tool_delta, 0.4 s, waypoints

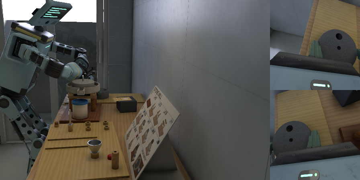R -243 496 1853, 70 72 3, 8 -3 -100, 0. L -268 497 2009, 70 70 12, 15 2 -99, 0. Base. Camera 1358, 1 24 97, 100 -3 0

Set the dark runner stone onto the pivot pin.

R504500498507501499501 L500498499493500502500 B500500500
